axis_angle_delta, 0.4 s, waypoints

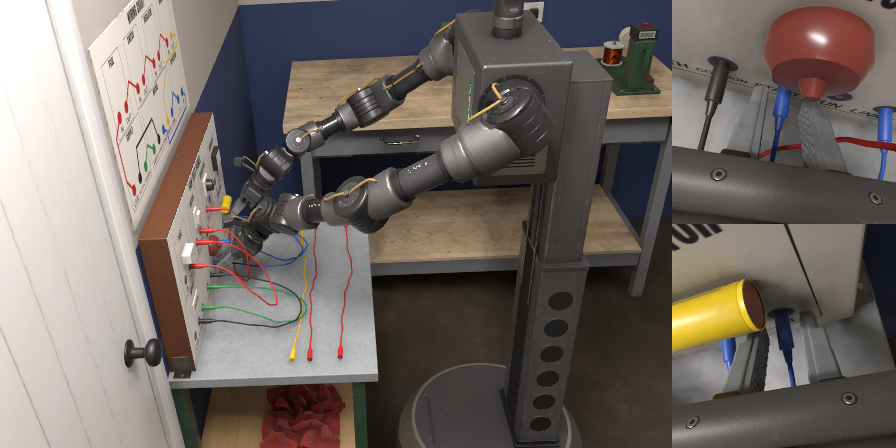R 745 -255 75, 70 10 -70, 0 -99 -14, 27. L 739 -22 75, 71 -10 -70, 0 -99 14, 27. Base. Camera 391 1450 1128, 3 -84 -54, -100 0 -5

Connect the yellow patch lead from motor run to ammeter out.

right position: -7.2 -0.8 5.5; rotation: -0.14 -0.15 -0.98 17.3
left position: -14.0 0.3 4.3; rotation: 0.03 0.07 1.00 14.1
base: 0.0 0.0 0.0
